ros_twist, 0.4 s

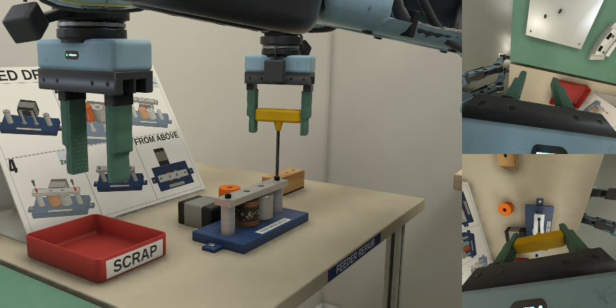R 472 -56 167, 0 1 -100, -97 -23 -1, 79. L 439 390 181, 1 0 -100, 100 -6 1, 50. Base. Camera 55 748 289, 53 -83 -19, -84 -54 0

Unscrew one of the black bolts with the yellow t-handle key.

right_twist: {linear: {x: 0.000, y: 0.000, z: 0.000}, angular: {x: 0.01, y: 0.00, z: 1.00}}
right_gripper: {position: 0.069}
left_twist: {linear: {x: 0.000, y: 0.000, z: 0.000}, angular: {x: 0.00, y: 0.00, z: 0.00}}
left_gripper: {position: 0.050}
cmd_vel: {linear: {x: 0.000, y: 0.000}, angular: {z: 0.000}}
